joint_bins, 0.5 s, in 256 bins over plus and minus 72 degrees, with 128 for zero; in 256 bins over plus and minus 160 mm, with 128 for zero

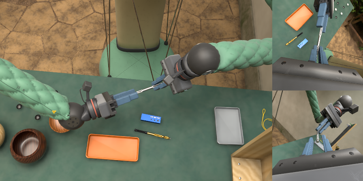R joints 90 45 -129 108 20 55 172, 594 -62 978, -34 94 2, 63 21 75, 30. L joints 41 39 -52 128 -106 82 6, 568 18 991, -4 -54 -84, -91 -33 26, 7. Torso joints 763. Camera 987 -82 1840, -43 3 -90, 3 100 2

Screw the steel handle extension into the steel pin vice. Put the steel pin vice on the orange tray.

127 136 131 123 119 137 109 69 128 128 128 128 128 128 128 0 128
